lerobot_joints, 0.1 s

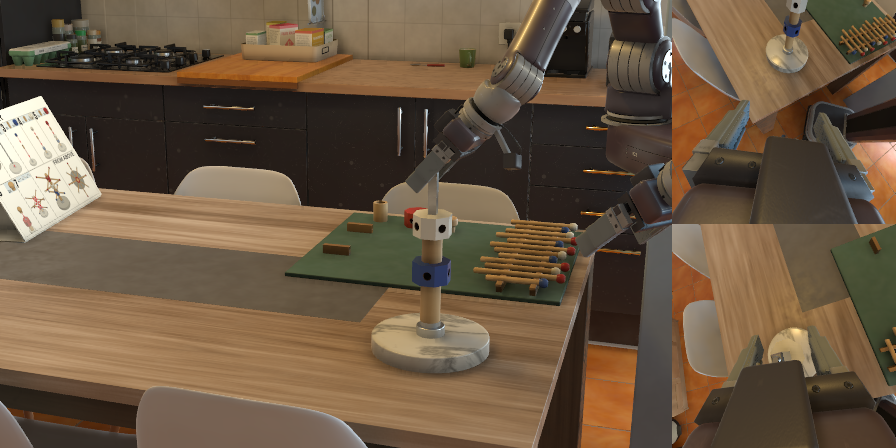R joints -21 24 36 76 122 -47 -61, 556 -144 1038, 41 -51 -76, -81 -59 -4, 65. L joints 28 40 30 59 -136 -79 47, 515 260 1041, 8 -74 -67, -100 -9 -1, 94. Torso joints 764. Base. Camera 1432 1230 1445, -44 -85 -29, -89 46 -1
{"right_j1.pos": -21.1, "right_j2.pos": 24.3, "right_j3.pos": 36.0, "right_j4.pos": 76.0, "right_j5.pos": 121.6, "right_j6.pos": -46.5, "right_j7.pos": -61.2, "right_grip.pos": 70, "left_j1.pos": 28.2, "left_j2.pos": 39.5, "left_j3.pos": 29.8, "left_j4.pos": 59.0, "left_j5.pos": -135.6, "left_j6.pos": -78.7, "left_j7.pos": 47.0, "left_grip.pos": 100, "t1.pos": 764.1, "forward.pos": 0.0, "left.pos": 0.0, "turn_left.pos": 0.0}

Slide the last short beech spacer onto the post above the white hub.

{"right_j1.pos": -13.7, "right_j2.pos": 24.1, "right_j3.pos": 33.1, "right_j4.pos": 75.9, "right_j5.pos": 124.6, "right_j6.pos": -46.0, "right_j7.pos": -66.1, "right_grip.pos": 55, "left_j1.pos": 28.3, "left_j2.pos": 39.4, "left_j3.pos": 29.9, "left_j4.pos": 59.1, "left_j5.pos": -135.6, "left_j6.pos": -78.7, "left_j7.pos": 46.9, "left_grip.pos": 100, "t1.pos": 764.1, "forward.pos": 0.1, "left.pos": 0.1, "turn_left.pos": 0.0}
